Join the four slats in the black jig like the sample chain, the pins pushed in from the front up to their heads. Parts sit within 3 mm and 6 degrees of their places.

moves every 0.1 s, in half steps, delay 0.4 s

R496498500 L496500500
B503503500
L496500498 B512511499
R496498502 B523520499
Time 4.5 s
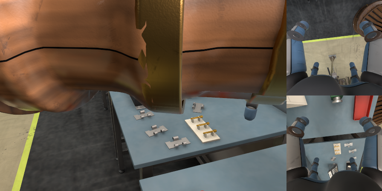C528 R572564367500600500418500558195t500390679i609500679m500609679r391500679e567506263 L362568485500600500582500443195t500610679i610500679m500390679r390500679e447510428

B531528498
B534531499
B533530499
B527524499
B517515498
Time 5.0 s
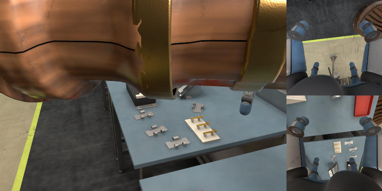C528 R571564377500600500418500558195t500390679i609500679m500609679r391500679e565506275 L361568496500600500582500442195t500610679i610500679m500390679r390500679e446511440

hold
hold
R501498492
L500500502
hold
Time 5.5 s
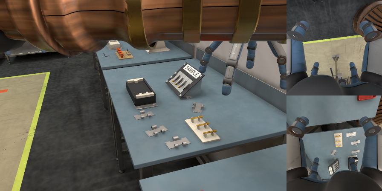C528 R568564394500600499419501558195t500390679i609500679m500609679r391500679e563506289 L360569514500600499581500442195t500610679i610500679m500390679r390500679e445510455

hold
hold
hold
hold
hold
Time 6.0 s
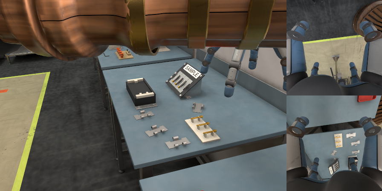C528 R569564393500600500419500558195t500390679i609500679m500609679r391500679e563506289 L360568513500600500581500442195t500610679i610500679m500390679r390500679e445511455

Ri501500500r499500500
Ri508500497r492500497
Ri521500490r479500490
Ri524500487r476500487
Ri522500486r478500486
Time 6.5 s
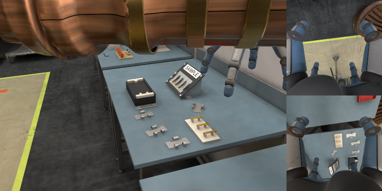C528 R569564392500600500419500558195t500390679i610500679m500609679r390500679e563506289 L360568512500600500581500442195t500610679i610500679m500390679r390500679e445510455

Ri516500489r484500489
Ri511500492r489500492
Ri507500494r493500494
hold
R496494500t500504500m500496500
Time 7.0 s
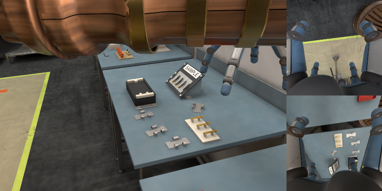C528 R569564392500600500419500558195t500390679i639500663m500609679r361500663e563506289 L360568513500600500581500442195t500610679i610500679m500390679r390500679e445510455

R496482500t500509500m500491500
R496464498t500512500m500489500
R494444498500498500500t500510500m500489500
R486430501500492500500t500507500m500489500e501450512
R474422504500482500500t500505500m500489500e495414510
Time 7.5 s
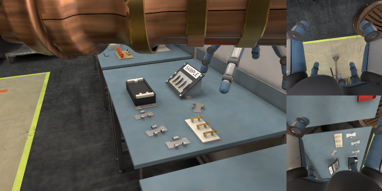C528 R569563392500600500419500558194t500393679i646500658m500607679r354500658e563506289 L360568513500600500581500442195t500610679i610500679m500390679r390500679e445511455

R456432505500472500500t500505500m500489500e495430512
R434472508500458500500t500506500m500489500e501482518
R425516513500448500500t500507500m500489500e508516524
R429550511500450500500t500508500m500489500e510538523
R437564510500456502500t500508500m500489500e509546521
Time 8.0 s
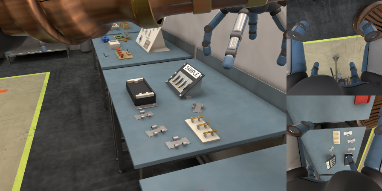C528 R564545393500600500412500547159t500408679i646500657m500587679r354500657e562490290 L360568513500600500581500442195t500610679i610500679m500390679r390500679e445511455

R440570508500460502500t500508500m500489500e509550519
R444574506500464500500t500508500m500488500e507550522
R450576507500468500500t500508500m500488500
R456580507500472500500t500508500m500488500
R462580504502476500500t500510500m500487500e501548518
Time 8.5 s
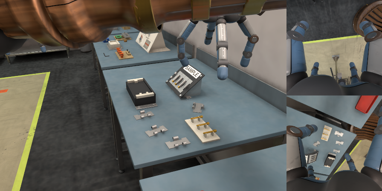C528 R546558396500600500400500504130t500420679i646500657m500570679r354500657e564499294 L360568513500600500581500442195t500610679i610500679m500390679r390500679e445510455

R466584504502478500500t500511500m500487500e501546512
R470584502500482500500t500512500m500487500e499552516
R474586504500486500500t500512500m500487500e499550514
R478588503502488500500t500513500m500493500
R484586501502490500500t500513499m500494499
